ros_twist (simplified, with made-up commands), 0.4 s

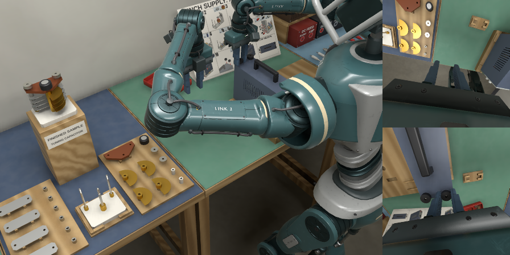R 488 24 193, 0 1 -100, -6 100 1, 22. L 373 298 271, 0 0 -100, 0 -100 0, 34. Base. Camera -459 839 1001, 63 -40 -67, -57 -82 -4

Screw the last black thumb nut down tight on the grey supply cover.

right_twist: {linear: {x: 0.000, y: 0.000, z: -0.001}, angular: {x: 0.00, y: 0.00, z: -1.45}}
right_gripper: {position: 0.017}
left_twist: {linear: {x: 0.000, y: 0.000, z: 0.000}, angular: {x: 0.00, y: 0.00, z: 0.00}}
left_gripper: {position: 0.034}
cmd_vel: {linear: {x: 0.000, y: 0.000}, angular: {z: 0.000}}
